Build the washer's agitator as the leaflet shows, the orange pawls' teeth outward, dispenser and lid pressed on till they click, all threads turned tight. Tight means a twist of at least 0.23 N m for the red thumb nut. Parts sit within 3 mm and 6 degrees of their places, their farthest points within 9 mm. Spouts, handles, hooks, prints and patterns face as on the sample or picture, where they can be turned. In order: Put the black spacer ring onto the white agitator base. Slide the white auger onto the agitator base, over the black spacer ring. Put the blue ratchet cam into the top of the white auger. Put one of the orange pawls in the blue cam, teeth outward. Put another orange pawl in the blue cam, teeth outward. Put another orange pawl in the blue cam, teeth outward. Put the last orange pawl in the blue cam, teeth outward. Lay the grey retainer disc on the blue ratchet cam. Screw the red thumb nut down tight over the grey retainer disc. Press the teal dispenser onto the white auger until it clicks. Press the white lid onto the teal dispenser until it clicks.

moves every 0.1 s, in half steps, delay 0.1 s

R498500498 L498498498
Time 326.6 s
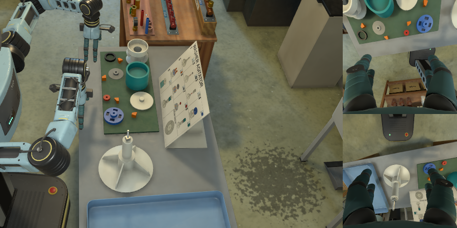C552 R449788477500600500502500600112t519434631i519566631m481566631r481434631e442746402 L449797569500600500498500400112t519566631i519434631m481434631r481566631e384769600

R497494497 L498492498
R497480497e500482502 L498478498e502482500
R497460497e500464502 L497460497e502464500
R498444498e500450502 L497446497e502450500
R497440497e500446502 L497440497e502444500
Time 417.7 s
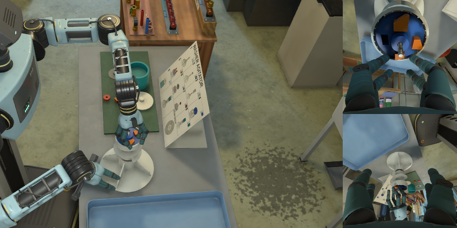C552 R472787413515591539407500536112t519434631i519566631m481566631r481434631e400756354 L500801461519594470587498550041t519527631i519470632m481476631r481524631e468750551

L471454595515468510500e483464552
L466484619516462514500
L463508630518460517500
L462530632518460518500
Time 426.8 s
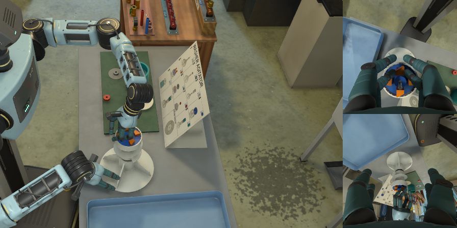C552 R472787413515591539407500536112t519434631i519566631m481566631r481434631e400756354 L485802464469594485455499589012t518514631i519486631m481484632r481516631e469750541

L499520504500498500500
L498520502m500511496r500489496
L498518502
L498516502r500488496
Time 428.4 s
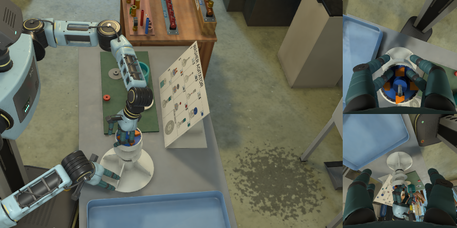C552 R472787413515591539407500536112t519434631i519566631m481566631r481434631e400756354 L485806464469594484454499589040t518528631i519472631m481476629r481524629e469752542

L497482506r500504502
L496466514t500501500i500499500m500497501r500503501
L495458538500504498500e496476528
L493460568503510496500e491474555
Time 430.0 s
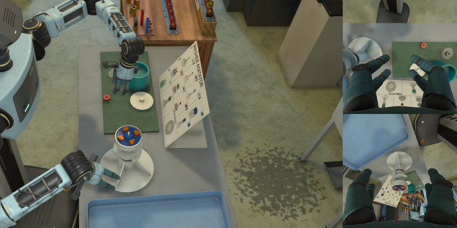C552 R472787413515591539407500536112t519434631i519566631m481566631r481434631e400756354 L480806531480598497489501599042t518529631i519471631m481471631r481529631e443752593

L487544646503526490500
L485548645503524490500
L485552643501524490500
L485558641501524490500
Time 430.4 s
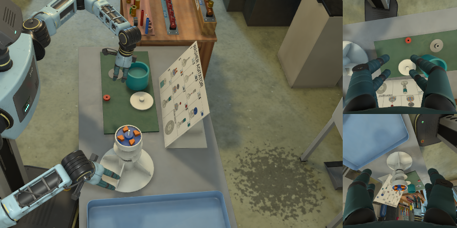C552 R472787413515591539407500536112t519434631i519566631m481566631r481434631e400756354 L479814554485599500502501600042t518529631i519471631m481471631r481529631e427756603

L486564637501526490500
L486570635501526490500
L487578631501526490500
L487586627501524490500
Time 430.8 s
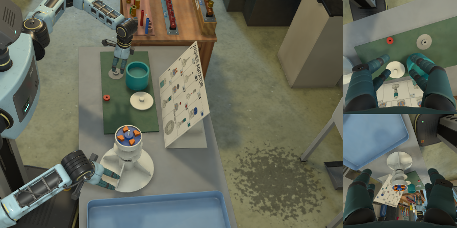C552 R472787413515591539407500536112t519434631i519566631m481566631r481434631e400756354 L477825575490600500516501599042t518529631i519471631m481471631r481529631e413759607

L488596617499524490500
L488606607499524490500
L490616589499524490500
L490620573499524490500
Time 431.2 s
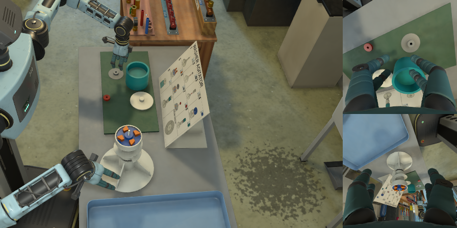C552 R472787413515591539407500536112t519434631i519566631m481566631r481434631e400756354 L476841593495600500529501596042t518529631i519471631m481471631r481529631e408760608

L493606550499520490500
L494584529501516492500
L496552514
hold
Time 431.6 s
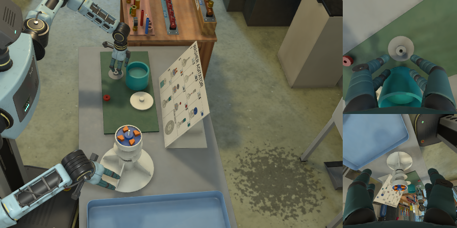C552 R472787414515591539407500536112t519434631i519566631m481566631r481434631e400756354 L475856599499600500538501592042t518529631i519471631m481471631r481529631e411761607

hold
hold
hold
L498510500
L498522500
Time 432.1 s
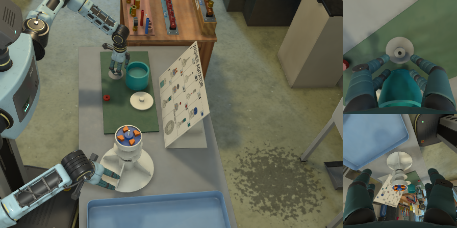C552 R472787413515591539407500536112t519434631i519566631m481566631r481434631e400756354 L475857599500600500539500592042t518529631i519471631m481471631r481529631e411761607

L498532500
L498536498
L498534500
L498528500
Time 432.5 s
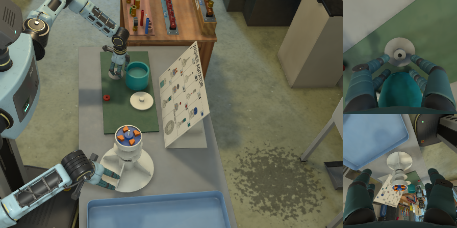C552 R472787413515591539407500536112t519434631i519566631m481566631r481434631e400756354 L475862599500600500539500592042t518529631i519471631m481471631r481529631e414762607

L498518500
hold
hold
Lt500494500i500506500m500506500r500494500
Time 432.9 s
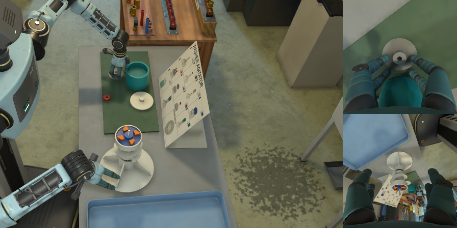C552 R472787413515591539407500536112t519434631i519566631m481566631r481434631e400756354 L475865599500600500539500592042t518529631i519471631m481471631r481529631e415763606

L498502500t500495500i500504500m500504500r500496500
Lt500494499i500508499m500508499r500492499
Lt500490497i500515496m500514496r500485496
Lt500488497i500518495m500517495r500482495
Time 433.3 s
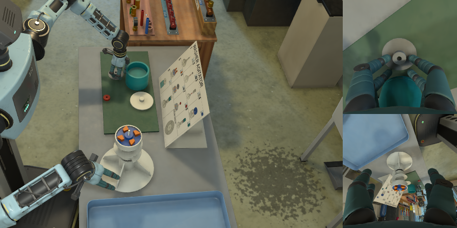C552 R472787413515591539407500536112t519434631i519566631m481566631r481434631e400756354 L475865599500600500539500592032t518524631i519476631m481477631r481523631e415763606

Li500516495m500514495r500485495
Lt500491498i500514496m500509497r500490497
Lt500490498i500515496m500506499
hold
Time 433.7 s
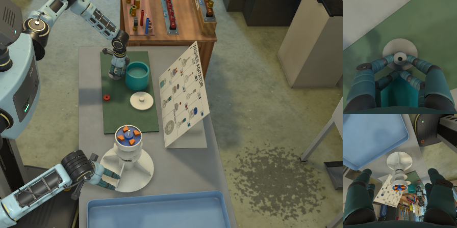C552 R472787413515591539407500536112t519434631i519566631m481566631r481434631e400756354 L475865599500600501539500592022t518519630i519481630m481492626r481507626e415763606

hold
hold
L498484500
L498464498
L499428494
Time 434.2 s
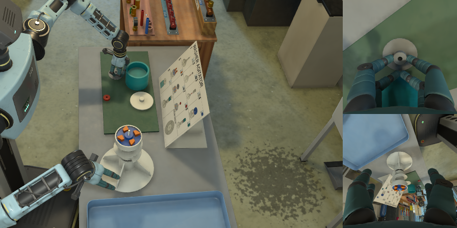C552 R472787413515591539407500536112t519434631i519566631m481566631r481434631e400756354 L475864599500600500539500592022t518519630i519481630m481493627r481507627e414762607

L500400488
L503378474
L505368460
L507366444
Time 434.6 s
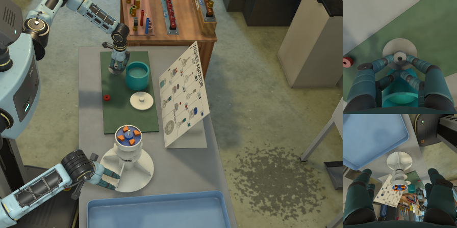C552 R472787414515591539407500536112t519434631i519566631m481566631r481434631e400756354 L475849597500600500539499592022t518519630i519481631m481493627r481507627e407759608

L511370433
L513378419
L514386407
L516394395
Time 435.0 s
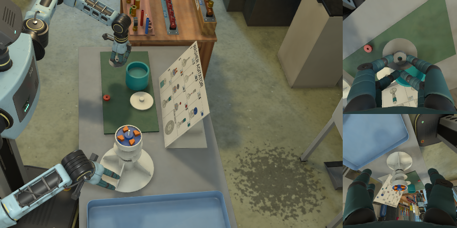C552 R472787413515591539407500536112t519434631i519566631m481566631r481434631e400756354 L478828586500600501539499592022t518519630i519481631m481493627r481507627e406758608

L519404388
L520412382
L520418378
Re500500502 L521426372e594488474
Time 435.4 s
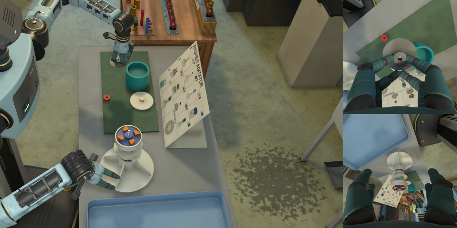C552 R472787413515591539407500536112t519434631i519566631m481566631r481434631e400756354 L481813568500600501539499592022t518519630i519481631m481493627r481507627e416758606

L519432369e602484463
L522440368e605476455
L522444366
L522450364
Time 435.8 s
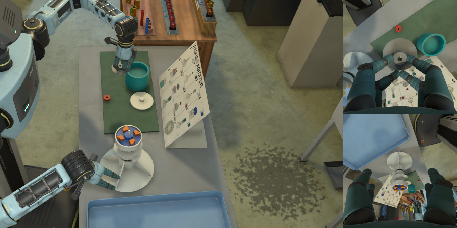C552 R472787413515591539407500536112t519434631i519566631m481566631r481434631e400756354 L485802548500600501539499592022t518519630i519481631m481493627r481507627e433755600

L522454362
L523460360
L523464358
L523468358e589472393
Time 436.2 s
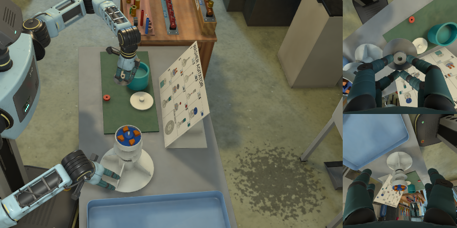C552 R472787413515591539407500536112t519434631i519566631m481566631r481434631e400756354 L489795525499600501539499592022t518519630i519481631m481493627r481507627e450751587

L523472358
L523478358
L523484356
L523488356
